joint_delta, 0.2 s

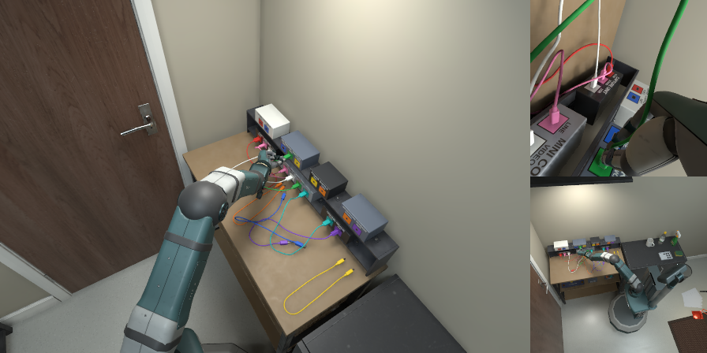R joints 52 52 85 -30 -77, 515 -627 160, -2 -93 -36, 100 -2 -1, 0, tips 15 37 124, 17 51 125, 7 45 62. Torso joints 619. Base. Camera -112 -140 977, 54 -36 -76, -52 -85 3

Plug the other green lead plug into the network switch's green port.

R502504497499499500t503530487i506471485m500500501 B500500500
